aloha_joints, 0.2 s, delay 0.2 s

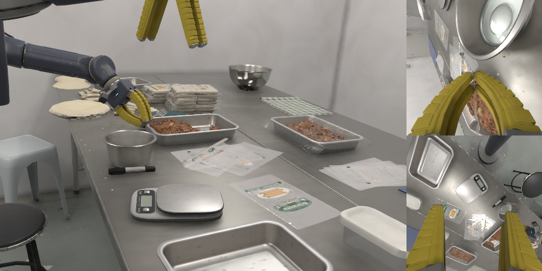R joints 103 35 -85 127 -112 114 -133, 429 -124 1151, 0 0 -100, -12 99 0, 110. L joints 52 48 -68 82 -84 52 -158, 659 223 853, 25 -73 -64, -32 56 -76, 0. Camera -180 -767 1243, 71 63 -31, 67 -74 5
[0.901, 0.832, -1.190, 1.431, -1.472, 0.916, -2.759, 0.00, 1.791, 0.617, -1.488, 2.209, -1.959, 1.995, -2.317, 1.00]

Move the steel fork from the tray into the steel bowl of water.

[0.914, 0.846, -1.191, 1.462, -1.480, 0.922, -2.731, 0.00, 1.791, 0.617, -1.488, 2.210, -1.959, 1.995, -2.317, 1.00]
